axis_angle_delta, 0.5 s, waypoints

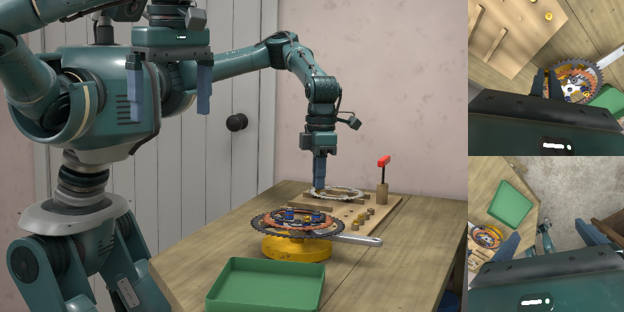R 436 -400 1206, 0 1 -100, -39 -92 0, 110. L 486 162 981, 0 0 -100, 53 -85 0, 11. Base. Camera 945 -1261 1339, -42 89 -20, 90 43 1

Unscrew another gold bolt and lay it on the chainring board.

right position: 0.0 0.0 0.0
left position: 3.5 7.6 -0.1; rotation: 0.01 0.00 -1.00 59.0; gripper: 0.8
